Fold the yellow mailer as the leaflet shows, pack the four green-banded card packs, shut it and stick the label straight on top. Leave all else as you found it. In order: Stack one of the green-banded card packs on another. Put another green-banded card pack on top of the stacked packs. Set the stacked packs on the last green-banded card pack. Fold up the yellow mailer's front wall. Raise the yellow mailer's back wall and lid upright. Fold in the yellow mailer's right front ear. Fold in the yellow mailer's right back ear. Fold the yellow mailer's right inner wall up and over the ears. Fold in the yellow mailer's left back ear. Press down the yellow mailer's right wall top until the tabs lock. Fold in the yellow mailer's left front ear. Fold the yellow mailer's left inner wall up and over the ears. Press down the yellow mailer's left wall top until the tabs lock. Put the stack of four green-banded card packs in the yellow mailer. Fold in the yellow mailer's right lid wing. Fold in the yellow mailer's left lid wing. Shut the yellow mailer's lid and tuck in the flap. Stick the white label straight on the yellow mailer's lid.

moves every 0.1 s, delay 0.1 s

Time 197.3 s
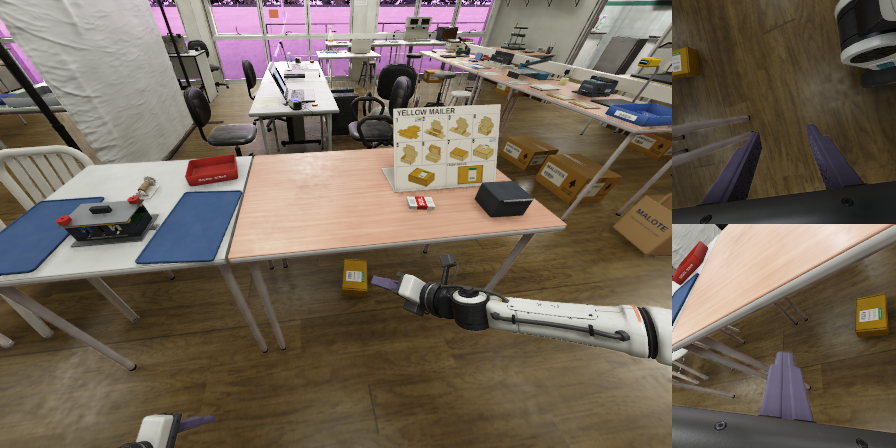C542 R528641349447556563574567503000e617564271 L426687270520593531501531405060e374571212 E500542

R484502503499509506500 L480535473504499502500e525519459
R490505503498511506500 L482530475503499502500e522515468
R498508502496512506500 L488521482502499501500e516511480
R506513501495513506500 L495511492e509506490
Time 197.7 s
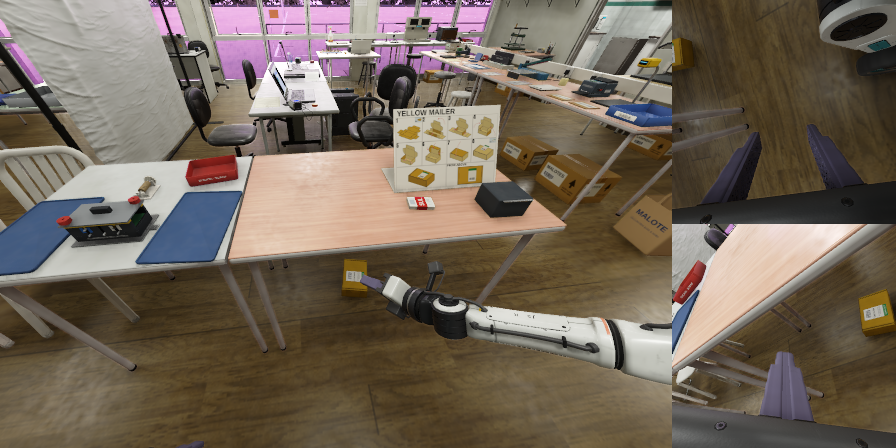C542 R521642350451553569568573493000e613573270 L418701259518592536500536407060e383579196 E500542

R511516501494514506500 L499503498501500501500e503502497
R512520501493514507500 Le500500500
R513524501493514507500
R517529497492515507500
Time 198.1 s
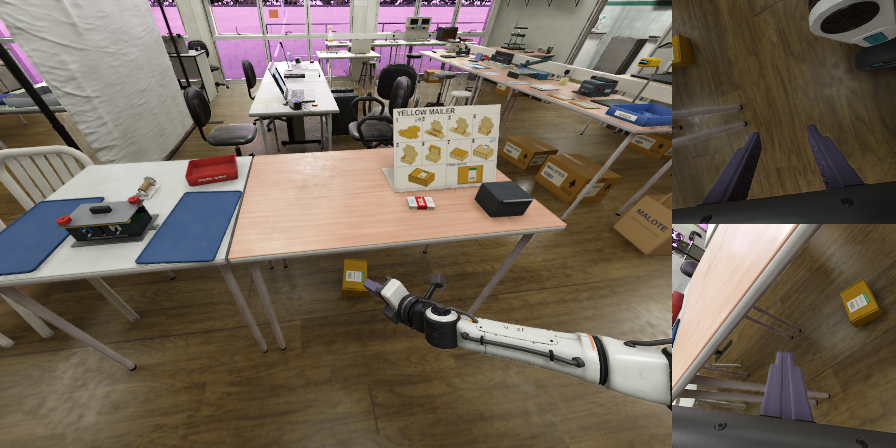C542 R525649350460555573557577473000e610579267 L417704257517591537500538407060e385580194 E500542

R520532491491515507500
R524535486491514505500
R527537483491513504500
R527538478490513504500
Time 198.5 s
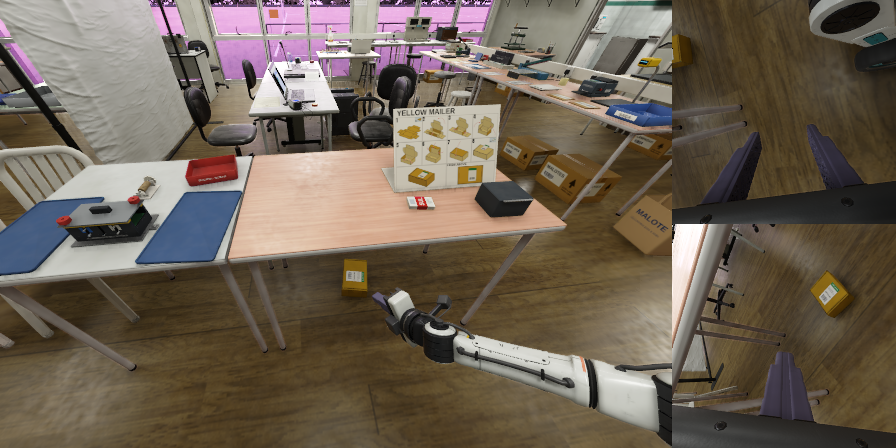C542 R534663347471562573541577452000e609586261 L417704257517591537500538407060e385580194 E500542

R527538474490513503500
R526537471490512503500
R525536469490511502500e503505488
R524535467490510502500e502504489
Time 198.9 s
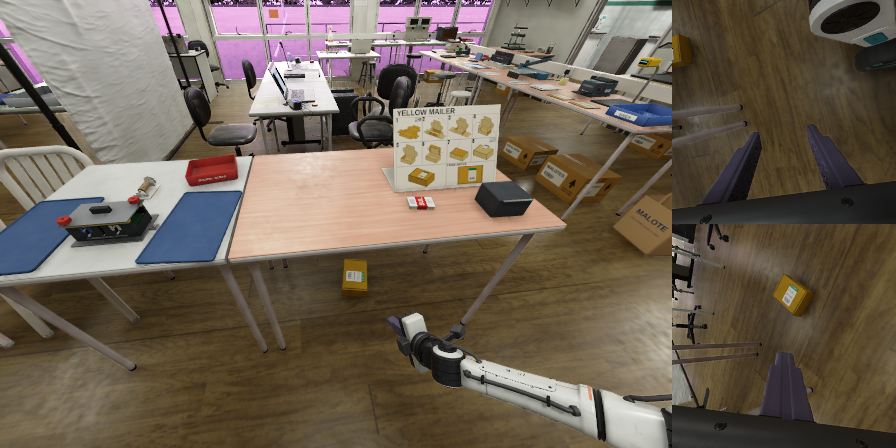C542 R545680336480571568526570434000e609590254 L417704257517591537500538407060e385580194 E500542

R523534464490510501500
R521533461490510501500
R520532460490509501500
R519530459491509501500
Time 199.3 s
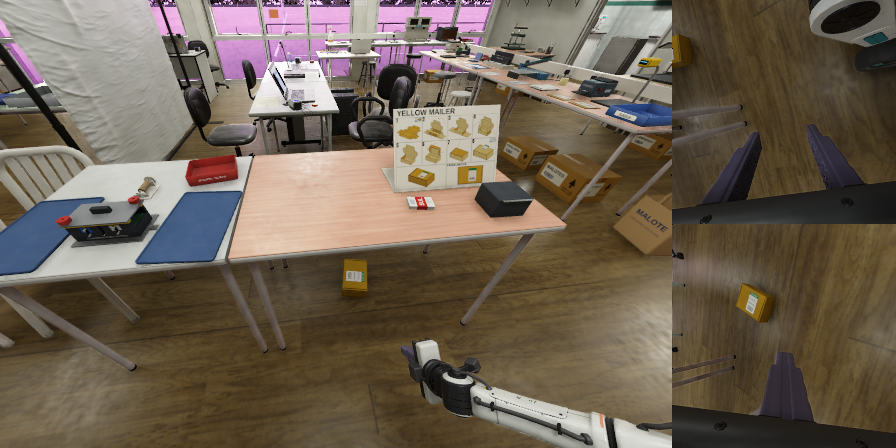C542 R556695320489580559513560421000e610593248 L417704257517591537500538407060e385580194 E500542

R518527460491508501500
R514521465492506501500
R510515475495505501500
R505508487
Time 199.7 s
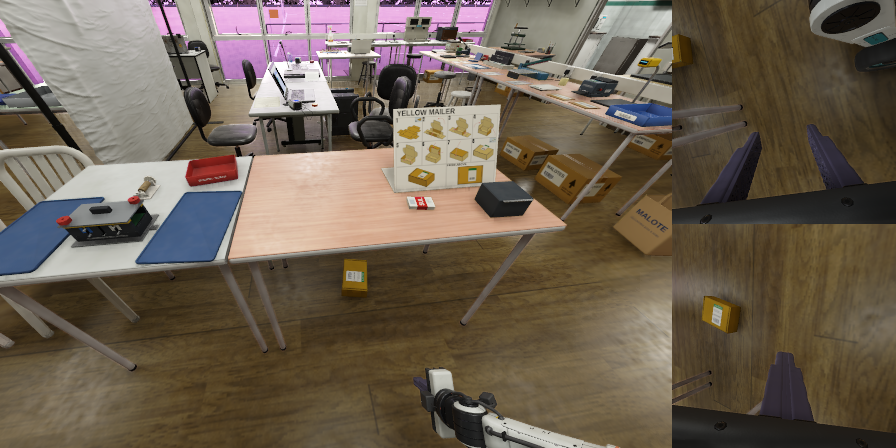C542 R563707303493587549502549413000e611594241 L417704257517591537500538407060e385581194 E500542

hold
hold
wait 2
L500500501
R500499501 L500500502
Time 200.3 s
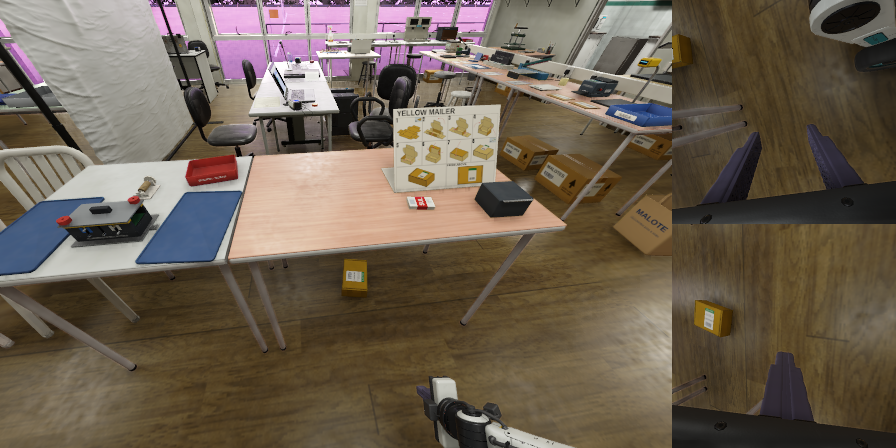C542 R564709300494588547500547412000e611595239 L417704257517591537500538407060e385580194 E500542

hold
R501500500
hold
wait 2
Re498505490
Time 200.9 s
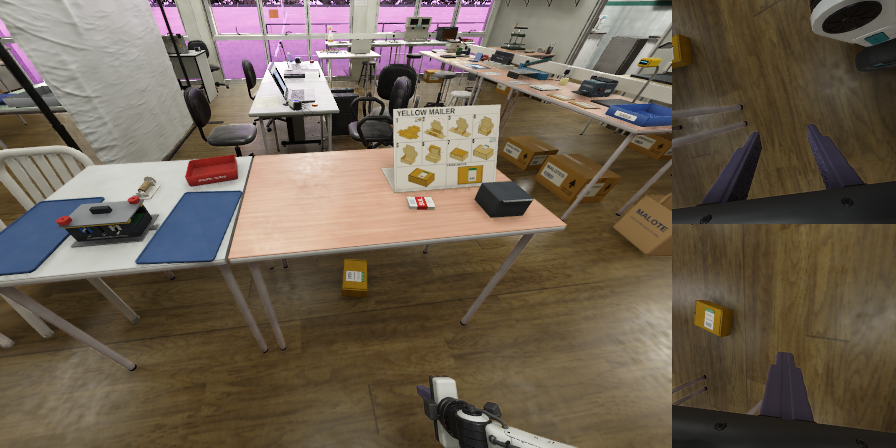C542 R564708300494588547500547412000e611595239 L417704257517591537500538407060e385581194 E500542

Re495509480
R499500500e492511476
Re490511475
Re489511475
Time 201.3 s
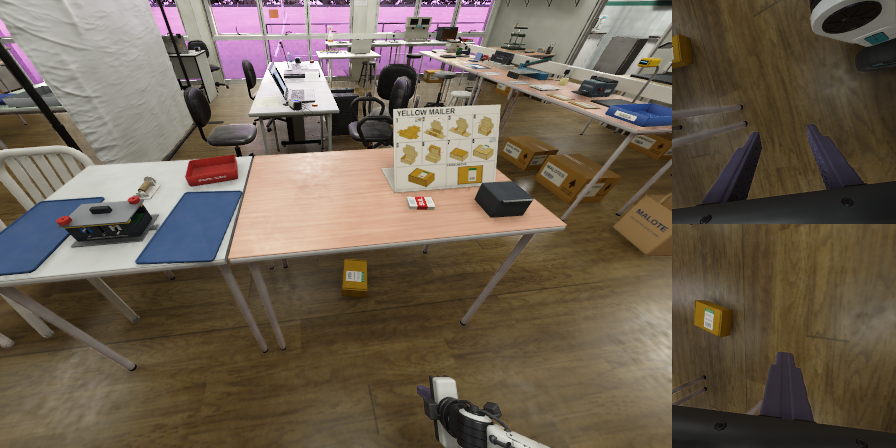C542 R564708300494588547500547412000e610597233 L417704257517591537500538407060e385581194 E500542

Re487511475
Re484511476
Re482510477
Re480510478
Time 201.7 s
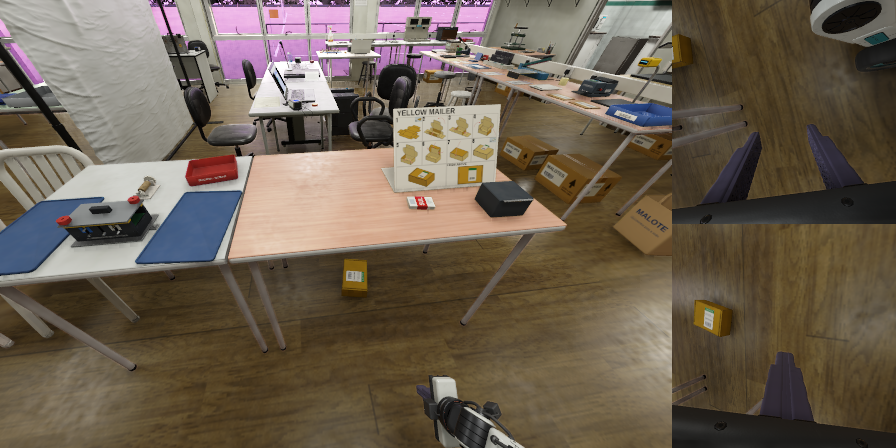C542 R564708300494588547500547412000e604602222 L417703257517591537500538407060e385581194 E500542

Re478510479
Re476510480
Re474509481
R500500500500500499500e472509483
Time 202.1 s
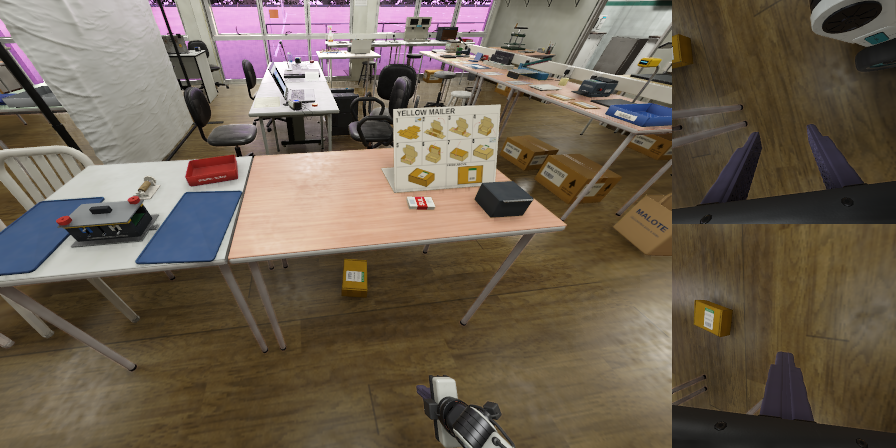C542 R564708300494588547500547412000e595606213 L417704257517591537500538407060e385581194 E500542

Re470508485
R500500500e468507487
Re467506489
Re474504493
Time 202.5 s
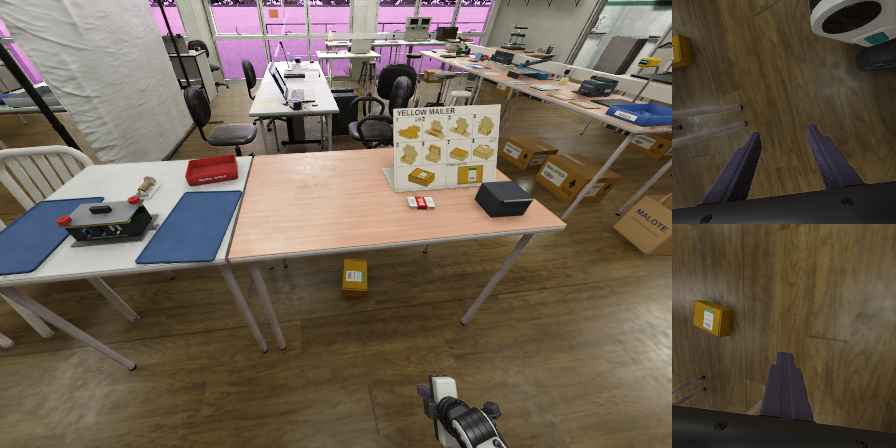C542 R564708300494588547500547412000e582609206 L417703257517591537500538407060e385580194 E500542

R500500500
hold
R500500500500500500500
hold
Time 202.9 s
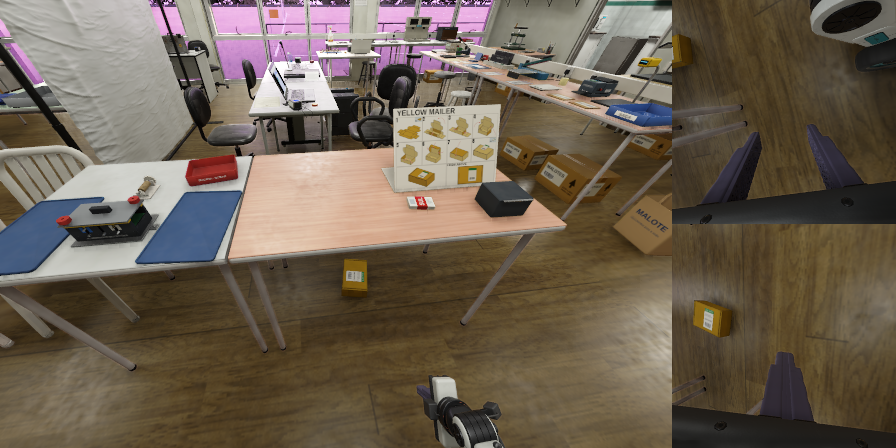C542 R564708300495588547500547412000e576611204 L417704257517591537500538407060e385581194 E500542

hold
R500501500 L500501500
R500504500e498504500 L500504500e501505499
R500508500e498509500 L500508500e500509499
R500511500e499513500 L500511500e500512500
R500514500e500515500 L500514500e500515500
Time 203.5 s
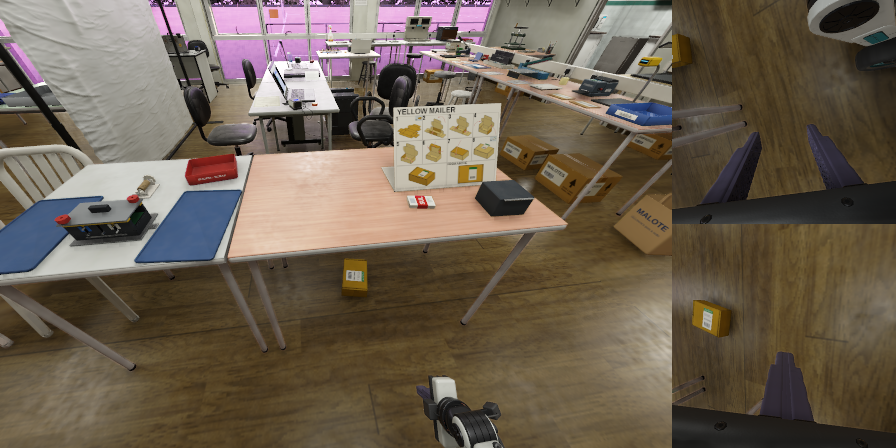C542 R564709300495588547500547412000e575611204 L417704257517591537500538407060e385581194 E500542

R500518500e500518500 L500518500e500518500
R500521500e500520501 L500521500e500521501
R500524500e500521502 L500524500e501523501
R500525500e500521503 L500525500e502524501
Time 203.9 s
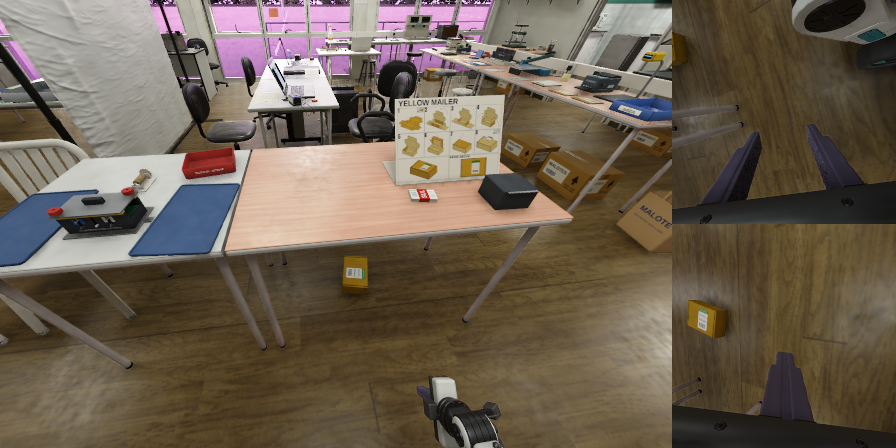C542 R565709300495588547500547412000e575611204 L417704257517591537500538407060e385581194 E500542

R500522500e500521501 L500522500e501522501
R500520500e500521500 L500520500e500520500
R500520500e500521500 L500520500e500520500
R500520500e500520500 L500520500e500520500
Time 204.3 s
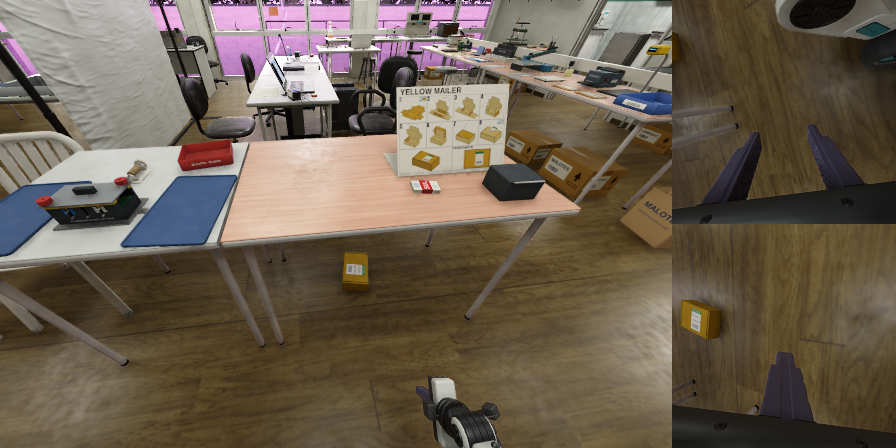C542 R564710300495588547500547412000e575611205 L417705257517591537500538407060e386582194 E500542

R500520500e500520501 L500520500e500520500
R500519500e500520500 L500519500e500520500
R500520500e500520500 L500520500e500520500
R501520500e500520500 L499520500e500520500
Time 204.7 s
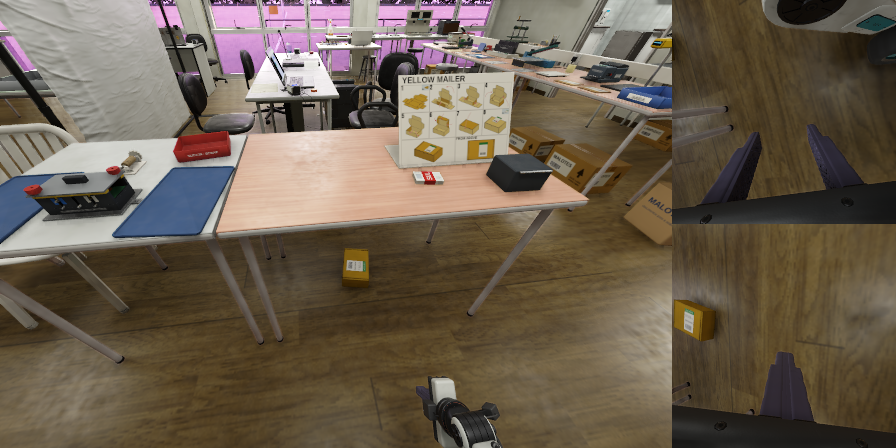C542 R564710300495588547500547412000e575611205 L417705257517591537500538407060e386582194 E500542

R500521500e500520501 L500521500e500521501
R500520500e500520500 L500520500e500520500
R500519500e500520500 L500519500e500520500
R500518500e500520499 L500519500e499519500
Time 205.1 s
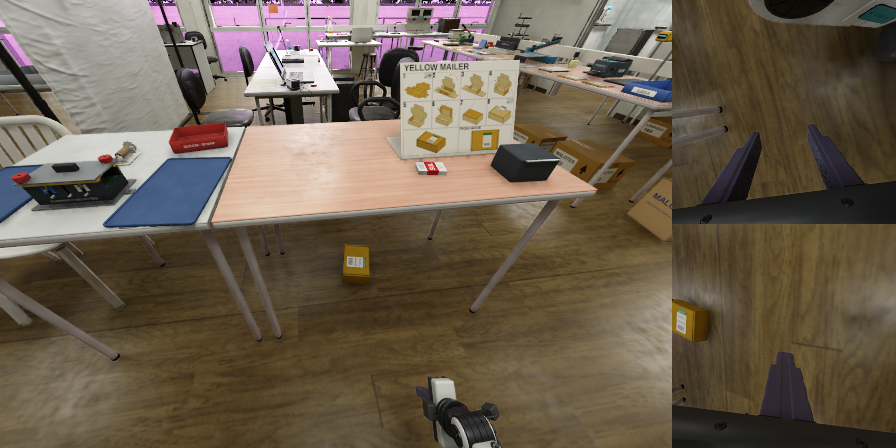C542 R565710300495588547500547412000e575611205 L417705257517591537500538407060e386582194 E500542

R500521500e500520500 L500521500e500521500
R500521500e500521500 L500520500e500521500
R500519500e500521499 L500519500e499520500
R500520500e500521500 L500520500e500521500
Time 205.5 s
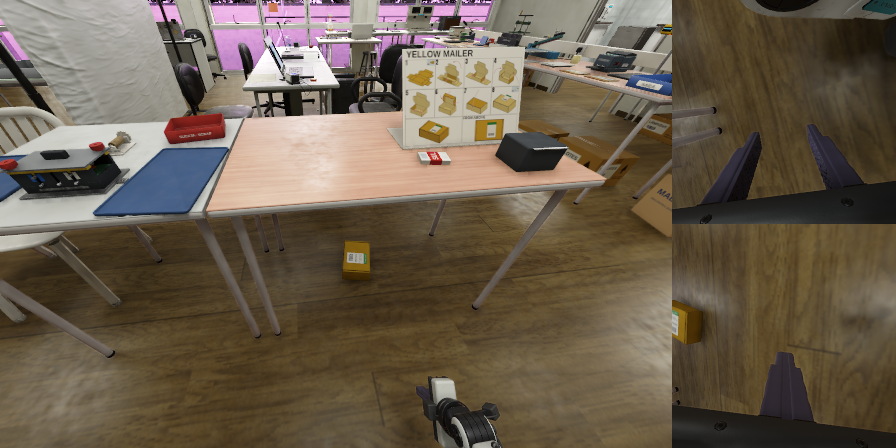C542 R564710300495588547500547412000e575611205 L417705257517591537500538407060e386582194 E500542

R500521500e500520500 L500521500e500521500
R500521500e500520501 L500521500e500521500
R500520500e500520500 L500520500e500520500
R500520500e500520500 L500520500e500520500
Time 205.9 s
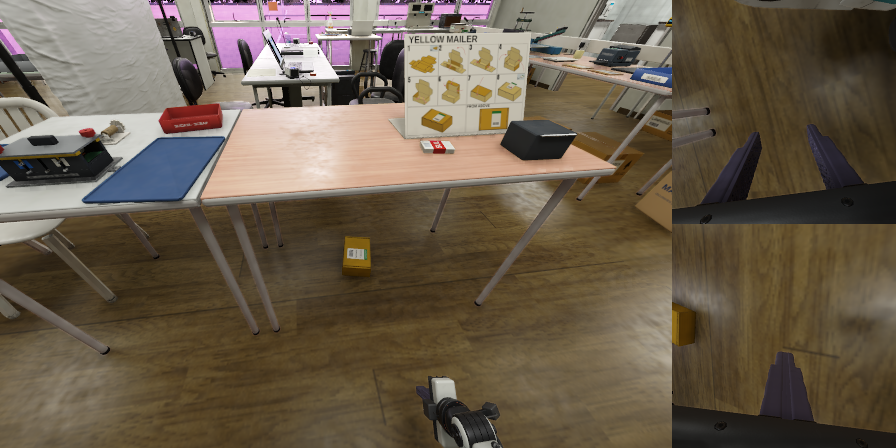C542 R565710300495588547500547412000e575611205 L417705257517591537500538407060e386582195 E500542

R500520500e500520500 L500521500e500520500
R500519500e500520500 L500519500e500520500
R500519500e500520500 L500518500e500519499
R500519500e500520500 L500519500e500519500
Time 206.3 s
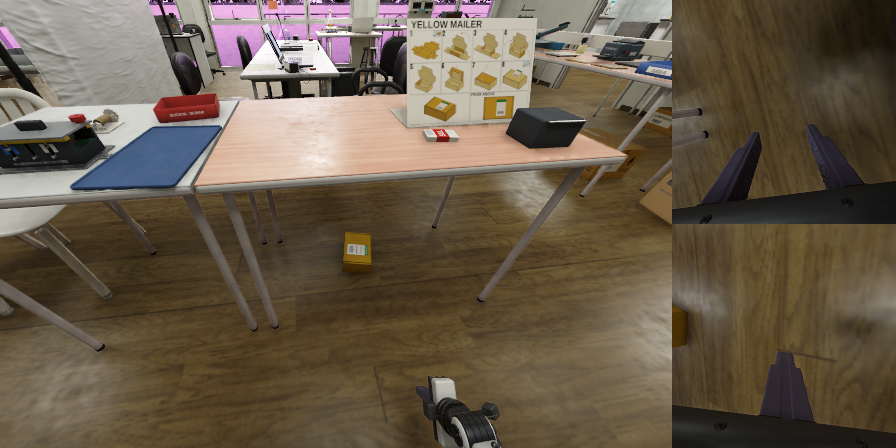C542 R564710300495588547500547412000e575611205 L417705257517591537500538407060e386582194 E500542

R500521500e500520500 L500521500e500520501
R500521500e500520500 L500521500e500521500
R500520500e500520500 L500520500e500520500
R500519500e500520500 L500519500e500520500
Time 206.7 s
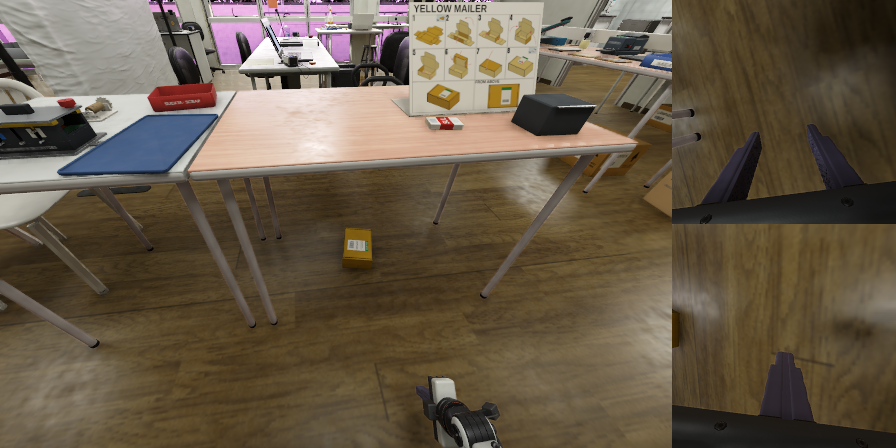C542 R565710300495588547500547412000e575611205 L417705257517591537500538407060e386582194 E500542

R500520500e500520500 L500520500e500520500
R500520500e500520499 L500520500e500520500
R500518500e500520499 L500518500e499519499
R500515500e501520497 L500515500e498517498
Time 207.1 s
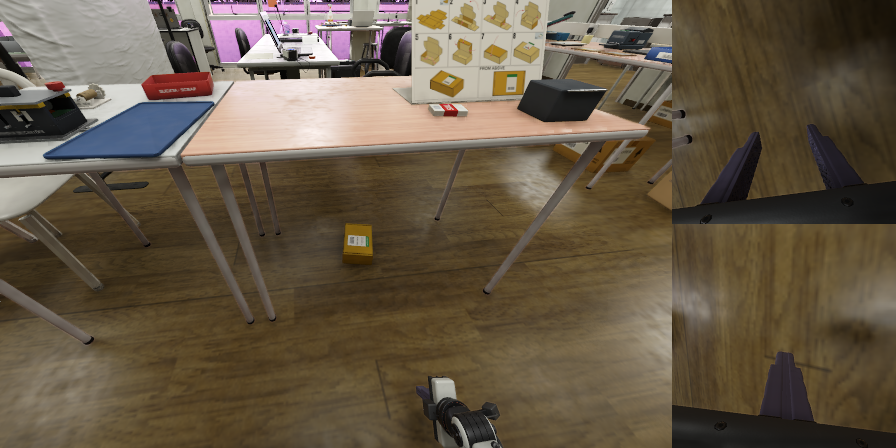C542 R565710300495588547500547412000e575611205 L417705257517591537500538407060e386582194 E500542

R500512500e501517497 L500512500e498514499
R500509500e500511499 L500509500e499509500
R500506499e500505500 L500505500e500505500
Re500501500 Le501502500
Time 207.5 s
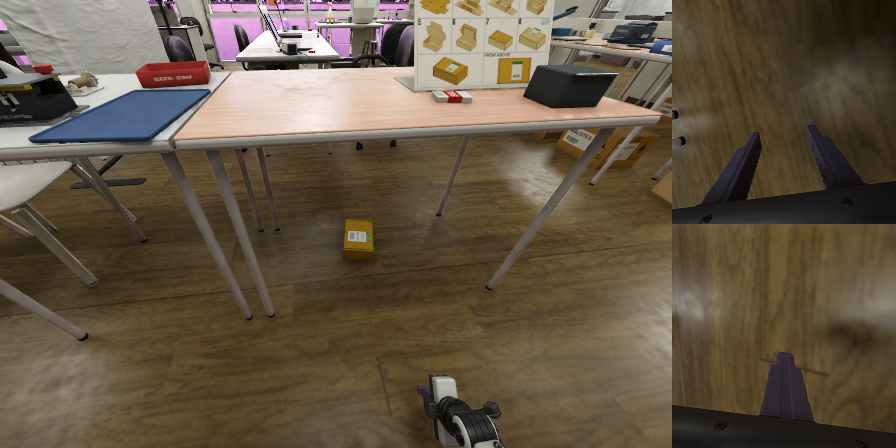C542 R565708300495588547500547412000e576611204 L417703257517591537500538407060e385580194 E500542

R500501500 L500501500
hold
hold
hold
E491499
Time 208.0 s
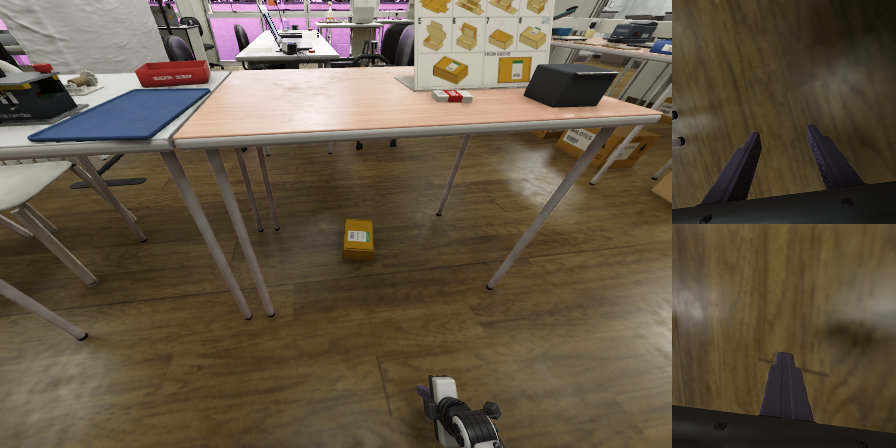C542 R564708300495588547500547412000e576611204 L417703258517591537500538407060e385581194 E500542

E469496
E439492
E407488
E380485
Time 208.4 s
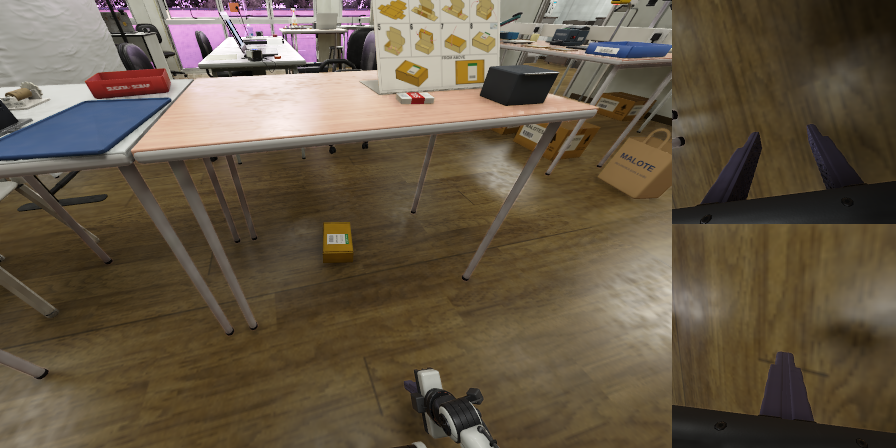C541 R552709309487588546514547413000e578611216 L413704243511591539515538409060e392581175 E491541

E360483
E348481
E347481
E355482
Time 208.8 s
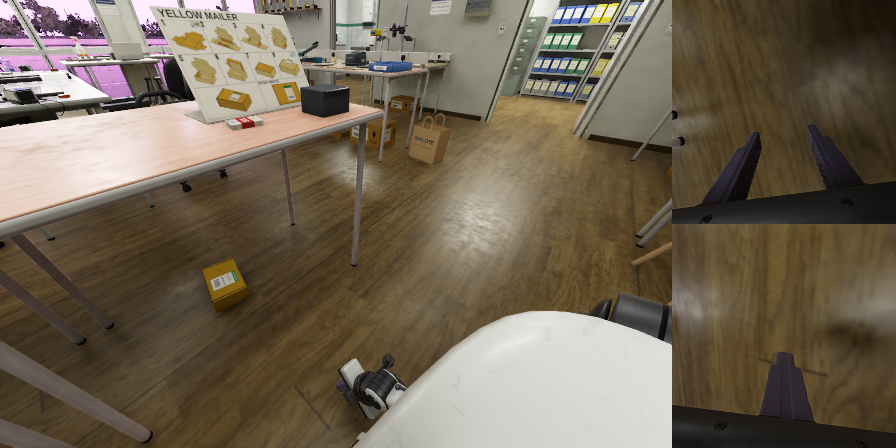C536 R497711322463588530562547437000e571613261 L420706189486591539565538434060e442583121 E456536

E373484
E399487
E431491
hold
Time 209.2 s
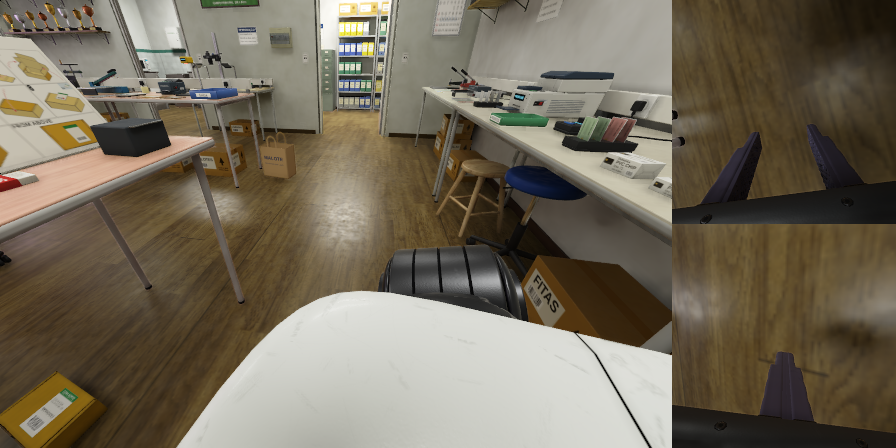C533 R449712305453588507585547477000e544614291 L452707152469591526589538476060e505584104 E425533

hold
hold
hold
hold
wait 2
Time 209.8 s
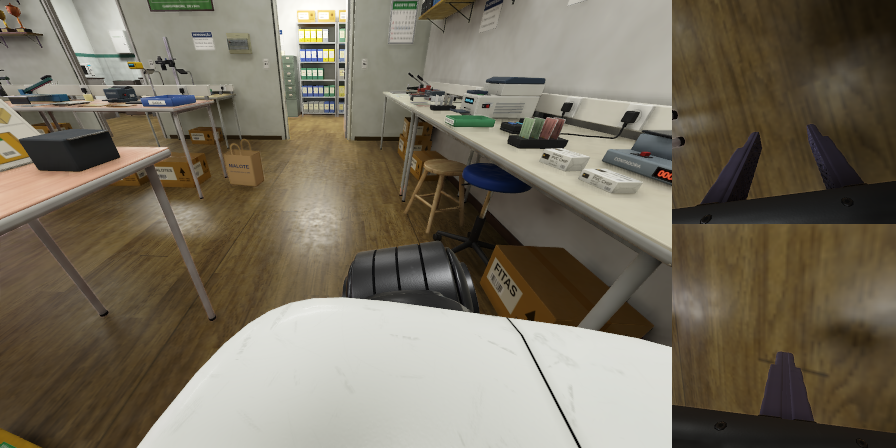C532 R442713300453588503587547485000e538615294 L458708147466591523591538484060e515585105 E420532

B503500501
B512500503
B525500506
B539500510
B549501513
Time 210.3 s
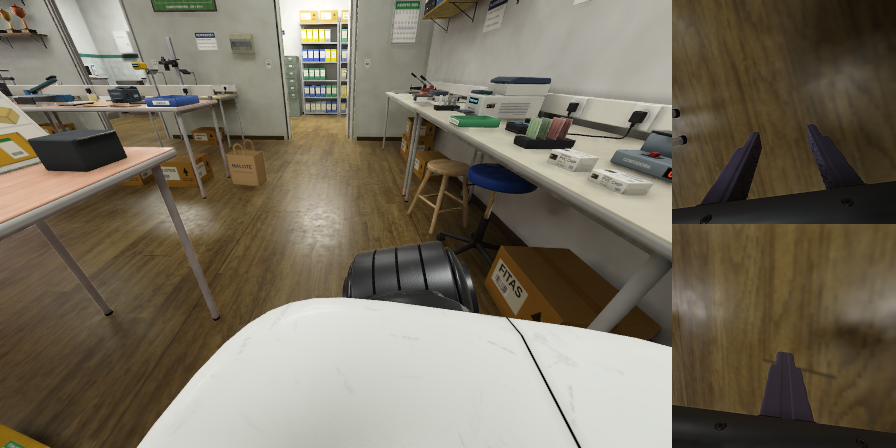C532 R442713300453588503587547485000e538615294 L458708147466591523591538484060e515585105 E420532

B556501515
B560501516
B560501516
B557501515
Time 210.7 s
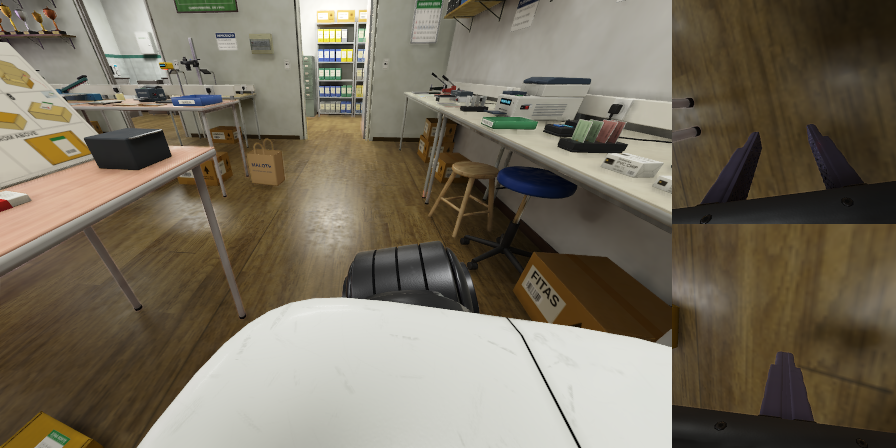C532 R442713300453588503587547485000e538615294 L458708147466591523591538484060e515585105 E420532

B551500514
B541500511
B529500508
B516501504
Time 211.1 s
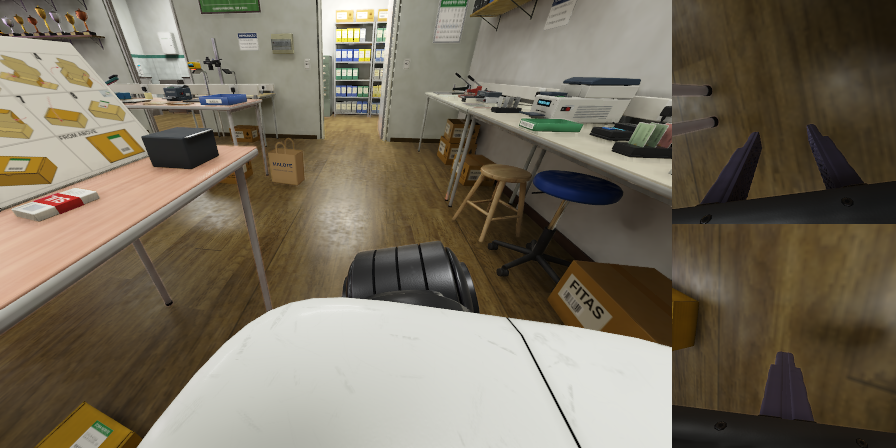C532 R442713300453588503587547485000e538615294 L459708147467591523591537484060e516585105 E420532

B508500505
B511500514
B525501530
R499500500 L501501500 B539502546
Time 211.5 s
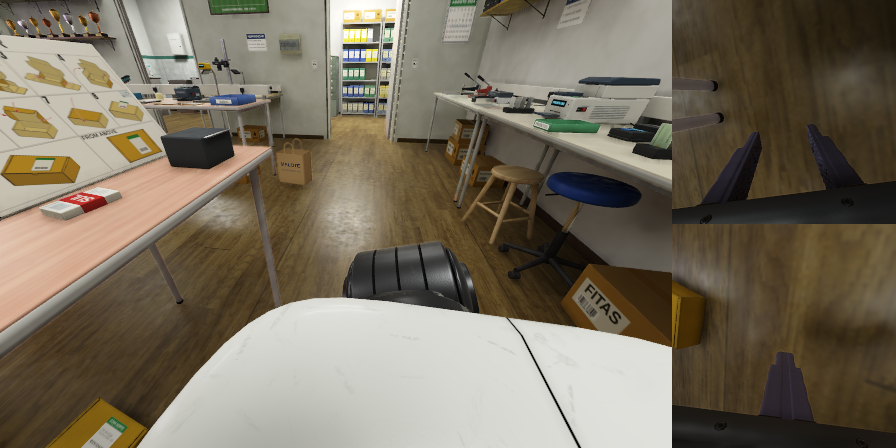C532 R442713300453588503587547485000e538615294 L458707147466591523591538484060e515585105 E420532

B550502558
B555503565
B557503566
R500500499 L500500500 B553503563
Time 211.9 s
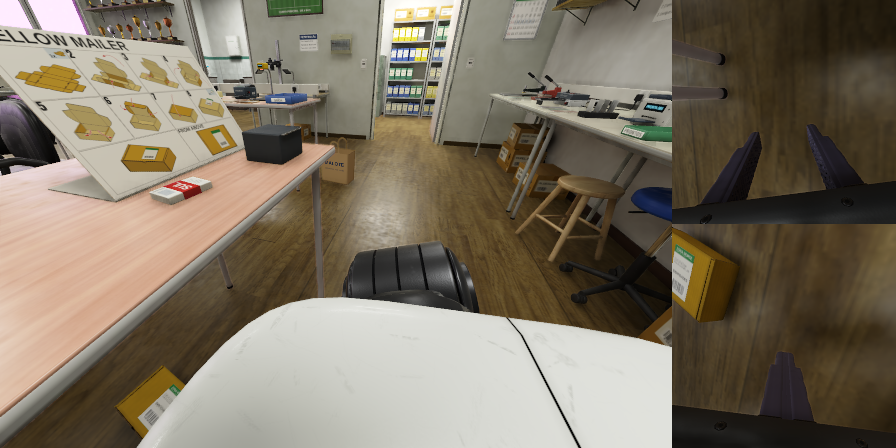C532 R442713300453588503587547485000e538615294 L459708147466591523591538484060e516585105 E420532

B546502554
B535502542
B522501526
R501499501
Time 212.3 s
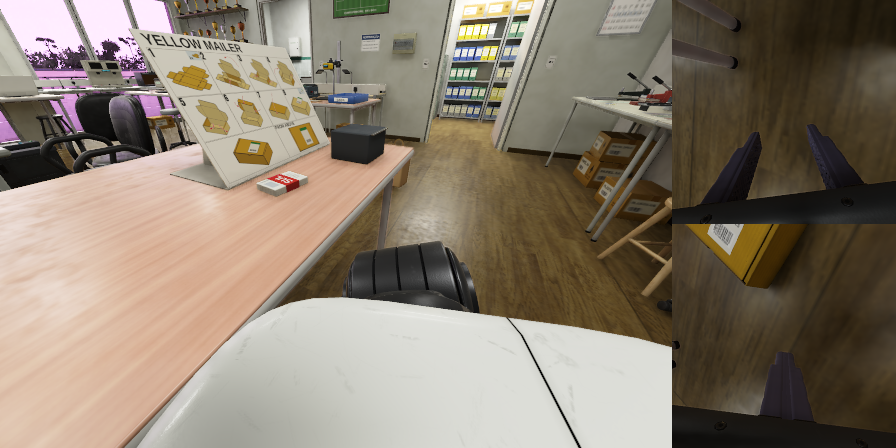C532 R442713299453588503587547485000e538615294 L459708147467591523591538484060e516585105 E420532

L499500500
hold
L500500500
hold
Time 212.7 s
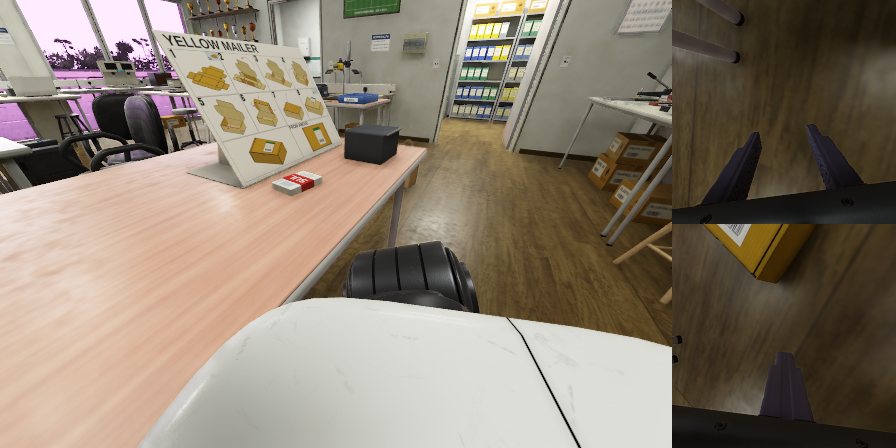C532 R442712300453588503587547485000e538615294 L458708147466591523591538484060e515585105 E420532

hold
R499503516500506500500
R497505533501512500500
R495506543502515500500
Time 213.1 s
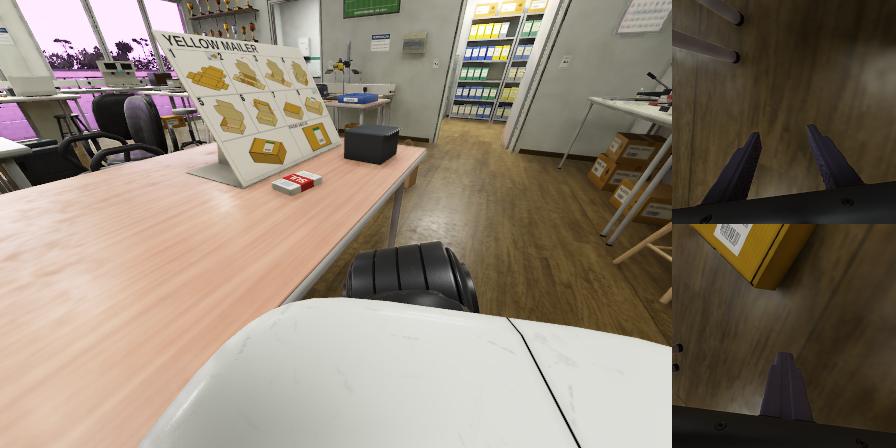C532 R442713305453588506586547480000e538615294 L458708147466591523591538484060e516585105 E420532

R495507548502517500500
R495508549501518500500
R495508549501518499500
R495508550502518499500e472504498
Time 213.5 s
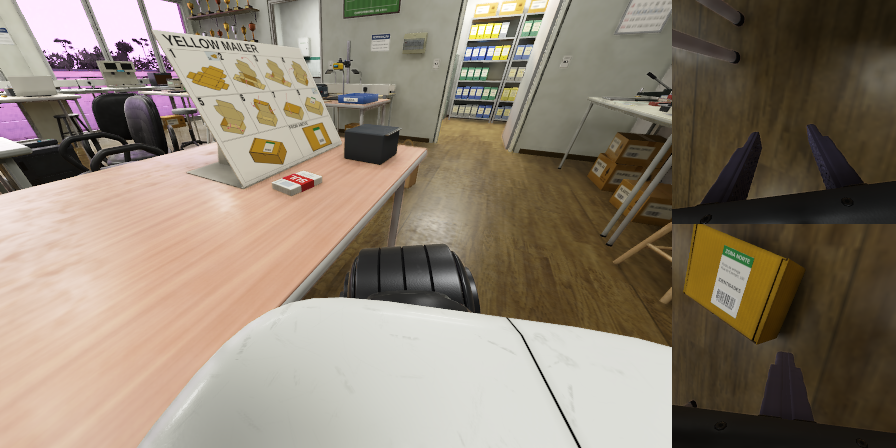C532 R439717326456588519578548459000e531616294 L459708147466591523591538484060e516585105 E420532

R496507548502517500500e470503499
R497506540502515500500e472500503
R497505531502512499500e476499504
R499503517e486500502
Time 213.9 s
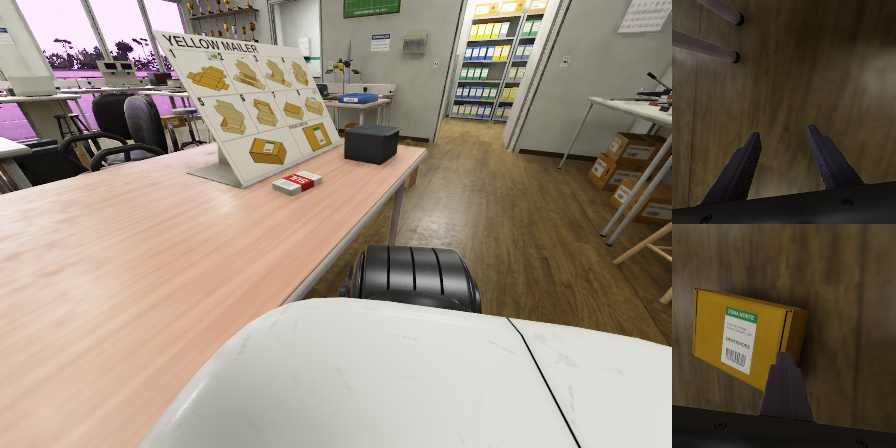C532 R437720345463588531566548443000e518617296 L459708147466591523591538484060e516585105 E420532

R500500505500502500500
hold
R500500500
R499501500
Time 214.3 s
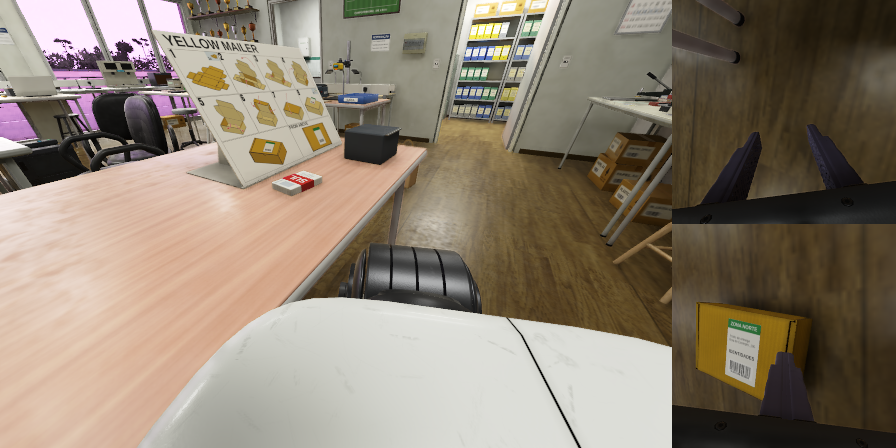C532 R437720348464588532564548440000e515617296 L459708147466591523591538484060e516585105 E420532

R493504502501499500500
R487508503
R484510504501499501500
R484510504
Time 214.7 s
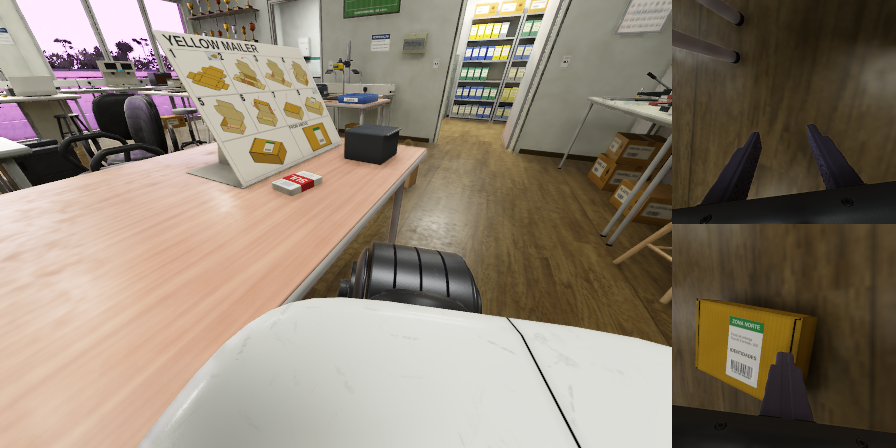C532 R433723349464587533565549441000e510617297 L459708147466591523591538484060e516585105 E420532

R485509503
R486508503500499500500
R492505502
hold
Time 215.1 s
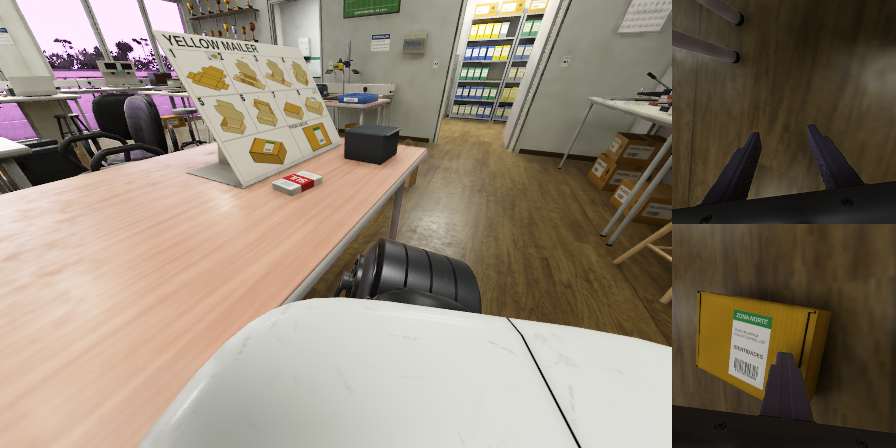C532 R427727350463587533565550442000e498614301 L459708147466591523591538484060e516585105 E420532

hold
hold
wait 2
R502501500
hold
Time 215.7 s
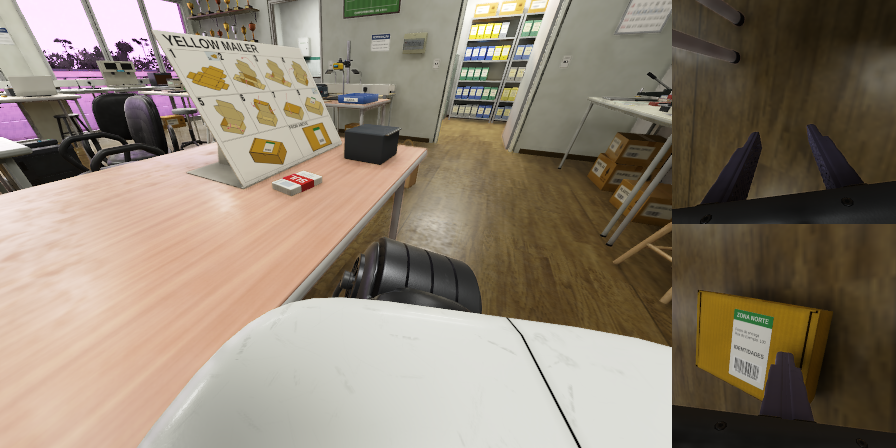C532 R427727350463587533565550442000e496613302 L459708147466591523591538484060e516585105 E420532

R501500500
hold
hold
R500501500
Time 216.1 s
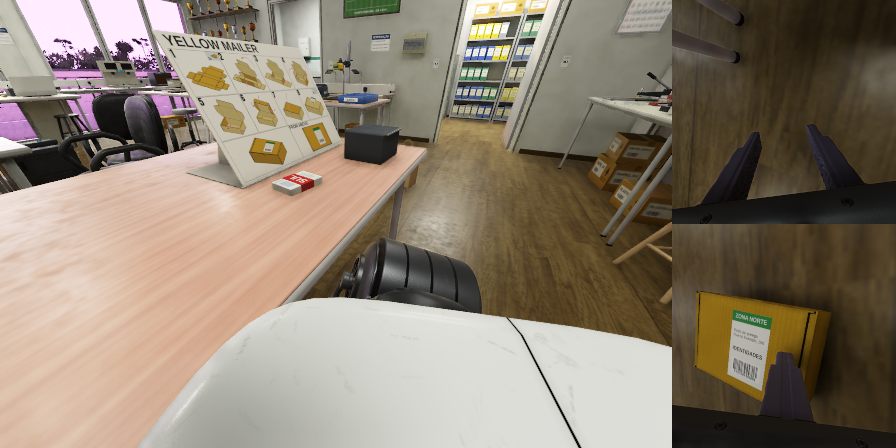C532 R428727350463587533565550443000e497613302 L459708147466591523591538484060e516585105 E420532

R500503500
R501504500
R502505498
R501505498
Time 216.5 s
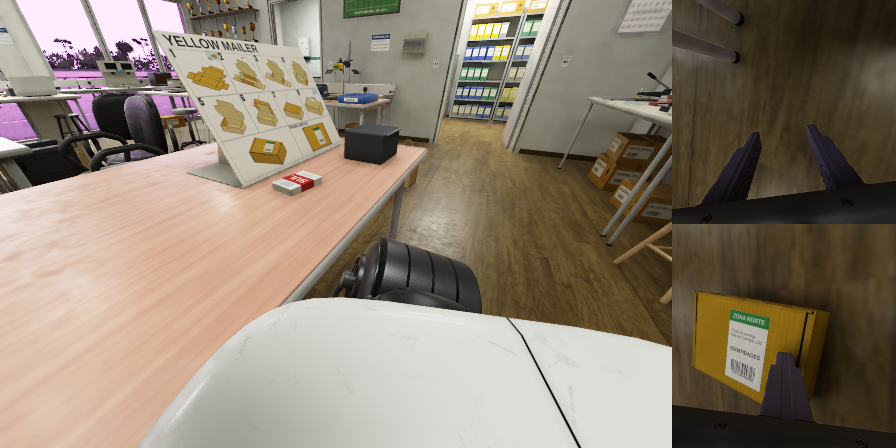C532 R428728350463587533565550443000e495613302 L459708147466591523591538484060e516585105 E420532

R501506498
R502506498500500500500
R500500500
R501499499
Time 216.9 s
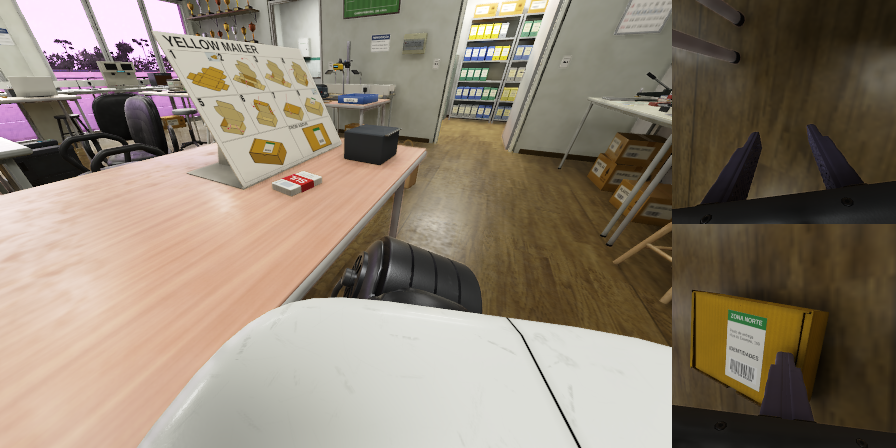C532 R428729350462586534565550443000e492611303 L458708147466591523591538484060e515585105 E420532

hold
hold
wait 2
R501503498
R502505497
